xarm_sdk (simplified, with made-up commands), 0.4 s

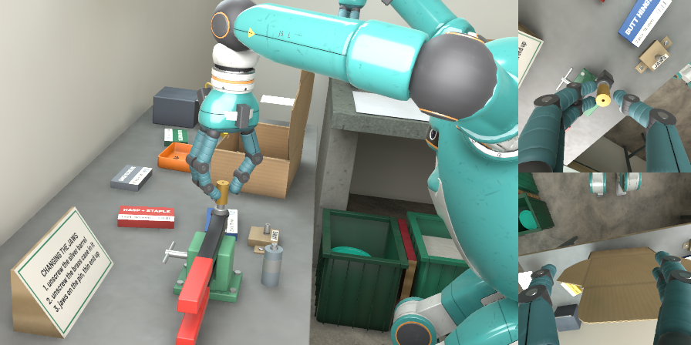R 364 -76 279, 0 0 -100, 0 100 0, 126, tips 0 -75 146, 12 74 147, -12 74 147. L 473 406 135, 0 0 -100, -71 -71 0, 22, tips 0 20 146, 12 -19 147, -12 -18 146. Base. Camera 261 1222 480, 18 -92 -35, -97 -23 10
right.set_servo_cartesian([364.3, -75.8, 279.3, 179.9, 0.0, 179.9])
right.set_gripper_position(850)
right.move_thumb(0.0, -74.9, 145.6)
right.move_index(11.5, 73.6, 146.7)
right.move_middle(-11.5, 73.6, 146.7)
left.set_servo_cartesian([472.6, 406.3, 135.3, 180.0, -0.1, -45.0])
left.set_gripper_position(146)
left.move_thumb(0.0, 20.2, 145.6)
left.move_index(11.5, -18.7, 146.5)
left.move_middle(-11.5, -18.4, 146.5)
base.move(0.0, 0.0, 0.0)

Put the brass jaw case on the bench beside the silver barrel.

left.set_servo_cartesian([471.7, 407.6, 135.9, 180.2, -0.2, -92.9])
left.move_thumb(0.0, 19.6, 145.2)
left.move_index(11.5, -18.8, 146.5)
left.move_middle(-11.5, -18.7, 146.5)
